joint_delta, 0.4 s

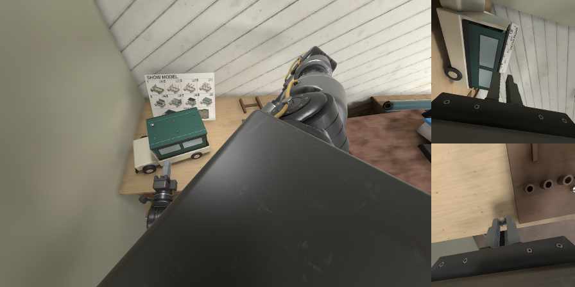R joints 44 79 -113 133 -31 -48 -13, 149 -406 93, 0 0 -100, -74 -67 0, 15. L joints 12 11 -74 102 25 -15 -78, 412 -136 217, 67 -74 -7, 6 -3 100, 13. Torso joints 927. Base. Head -52 57. Camera 92 -55 789, 33 -42 -84, -79 -62 0

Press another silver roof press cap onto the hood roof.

R711362511546167578871485 L500500500501500499500500 B500500500 E500500
